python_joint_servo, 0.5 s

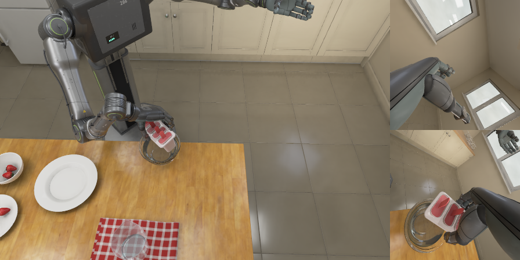R joints 40 22 111 63 -110 -49, 625 -194 205, 30 -1 -96, 2 100 -1, 69, tips 18 11 148, 25 98 149, 5 98 149, -15 104 144, -33 98 130. L joints 27 63 111 22 -33 136, 734 456 523, 73 -67 17, -67 -74 -7, 114, tips 18 13 147, 25 -124 148, 5 -124 149, -15 -125 145, -33 -123 122. Torso joints 826. Camera 1194 -516 1138, -41 39 -82, 69 73 0
right.servo_j([0.692, 0.390, 1.934, 1.104, -1.911, -0.856])
right.gripper.move(0.069)
right.move_thumb(0.018, 0.011, 0.148)
right.move_index(0.025, 0.098, 0.149)
right.move_middle(0.005, 0.098, 0.149)
right.move_ring(-0.015, 0.104, 0.144)
right.move_little(-0.033, 0.098, 0.130)
left.servo_j([0.463, 1.095, 1.940, 0.390, -0.570, 2.373])
left.gripper.move(0.114)
left.move_thumb(0.018, 0.013, 0.147)
left.move_index(0.025, -0.124, 0.148)
left.move_middle(0.005, -0.124, 0.149)
left.move_ring(-0.015, -0.125, 0.145)
left.move_little(-0.033, -0.123, 0.122)
torso.move(0.826)

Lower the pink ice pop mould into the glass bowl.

right.servo_j([0.657, 0.330, 1.921, 0.948, -1.967, -0.786])
right.gripper.move(0.055)
right.move_thumb(0.016, 0.023, 0.148)
right.move_index(0.025, 0.092, 0.149)
right.move_middle(0.005, 0.097, 0.149)
right.move_ring(-0.015, 0.102, 0.144)
left.servo_j([0.462, 1.095, 1.940, 0.389, -0.568, 2.374])
